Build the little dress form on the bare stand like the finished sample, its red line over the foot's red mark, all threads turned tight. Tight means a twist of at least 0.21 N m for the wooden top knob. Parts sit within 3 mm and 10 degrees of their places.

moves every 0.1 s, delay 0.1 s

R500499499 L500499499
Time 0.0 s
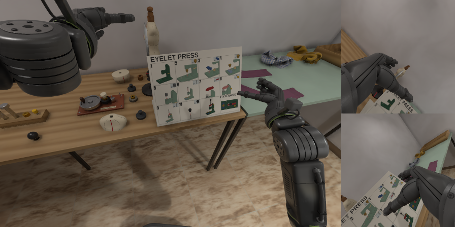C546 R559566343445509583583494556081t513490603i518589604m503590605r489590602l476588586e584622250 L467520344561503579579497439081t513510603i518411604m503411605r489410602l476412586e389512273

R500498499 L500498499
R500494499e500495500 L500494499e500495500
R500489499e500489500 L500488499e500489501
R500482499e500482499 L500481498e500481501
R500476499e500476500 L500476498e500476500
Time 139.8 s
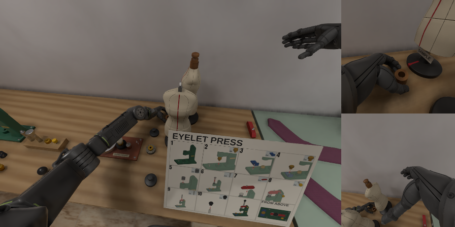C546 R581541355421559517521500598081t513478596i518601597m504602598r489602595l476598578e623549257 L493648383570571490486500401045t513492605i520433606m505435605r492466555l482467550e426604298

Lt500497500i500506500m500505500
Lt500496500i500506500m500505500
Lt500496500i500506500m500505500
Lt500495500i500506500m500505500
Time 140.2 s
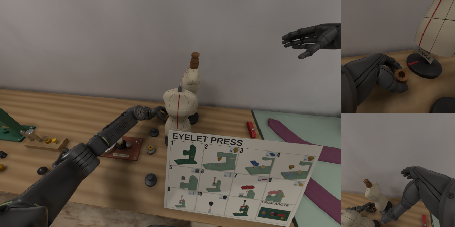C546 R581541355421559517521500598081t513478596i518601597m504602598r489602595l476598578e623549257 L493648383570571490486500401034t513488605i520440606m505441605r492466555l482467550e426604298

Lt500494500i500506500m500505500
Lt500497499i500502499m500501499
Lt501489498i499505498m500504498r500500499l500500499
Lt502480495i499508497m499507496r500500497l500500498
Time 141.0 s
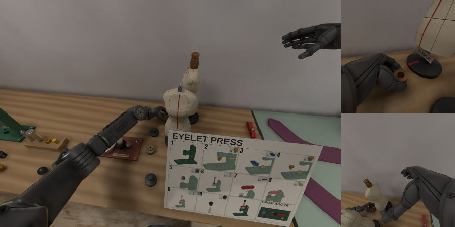C546 R581541355421559517521500598081t513478596i518601597m504602598r489602595l476598578e622549257 L493648383570571490486500401027t513483604i520444605m505444605r492466553l482466547e426604298

Lr500500498l500500498
Li499508498m500508497r500500498l500500498
Lt501484497r500500498
hold
Lr500499498l500500498
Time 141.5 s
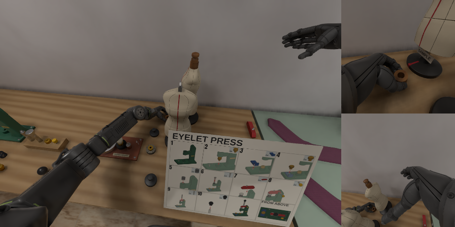C546 R581541355421559517521500598081t513478596i518601597m504602598r489602595l476598578e623549257 L493648384570571490486500401027t513484604i520445605m505444605r492466550l482466545e426604298

hold
L500497499
L499486498e493494503
L499472497r499499499l500499500
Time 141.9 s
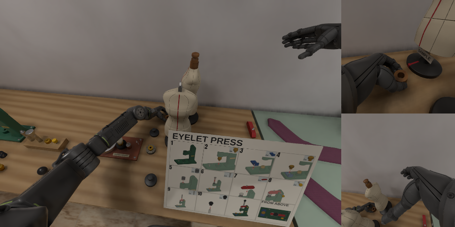C546 R581541355421559517521500598081t513478596i518601597m504602598r489602595l476598578e623549257 L493647383570571490486499401027t513484604i520445605m505444605r492465548l482466543e426604298

L498455494500502499500
L499443491500504498500t501481496i499509498m500509497
L499434490500507498500t501479495i499510497m500510496r500499499
L498430490500510497500t501477494i499511497m500511496
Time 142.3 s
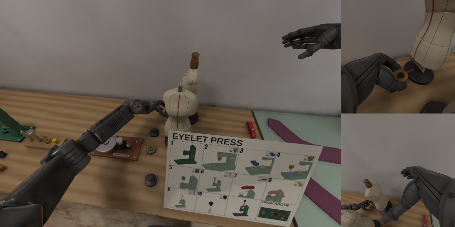C546 R581541355421559517521500598081t513478596i518601597m504602598r489602595l476598578e623549257 L493633382570570489484500401027t513484604i520445606m505444605r491465547l482465543e420600299

L498429496499513496500i498511496
L497429501499514496500
L497428503499514496500t502477494e503467520
L496428499499511497500t502480495i499509497m499510496
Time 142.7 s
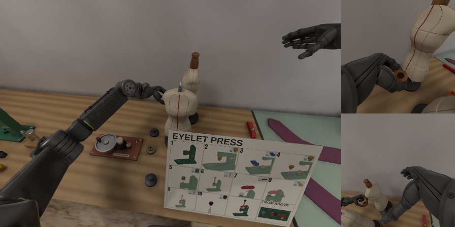C546 R581541355421559517521500598081t513478596i518601597m504602598r489602595l476598578e623549257 L492610381570568479471500404026t512484604i520446605m506444605r491464547l482465543e417593303

L495430489t502484497i499507498m499508497
L494432478
L494435468501498501500t502481496i499508498m500509497
L495438461501493502500t502479495i499510497m500510496
